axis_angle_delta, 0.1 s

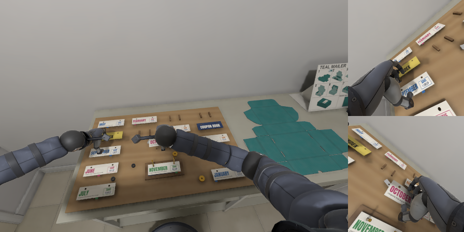R 501 -4 971, 0 1 -100, 100 0 0, 26, tips 16 19 107, 16 75 107, 6 44 69, -10 41 62, -22 39 56. L 541 283 943, 0 0 -100, -100 1 0, 37, tips 15 -11 113, 15 -83 114, 6 -43 74, -10 -40 66, -22 -39 59. Base. Camera 128 -10 1550, 67 -9 -73, -13 -99 0

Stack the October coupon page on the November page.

right position: -2.0 0.8 -0.1; rotation: -0.13 0.97 0.19 0.3; gripper: 2.4; thumb: 0.0 0.2 0.0; index: 0.0 -0.2 -0.1; middle: 0.0 0.0 0.0; ring: 0.0 0.0 0.0; little: 0.0 0.0 0.0
left position: 0.0 0.0 0.0; gripper: 3.7; thumb: 0.0 0.0 0.0; index: 0.0 0.0 0.0; middle: 0.0 0.0 0.0; ring: 0.0 0.1 -0.1; little: 0.0 0.0 0.0
base: 0.0 0.0 0.0
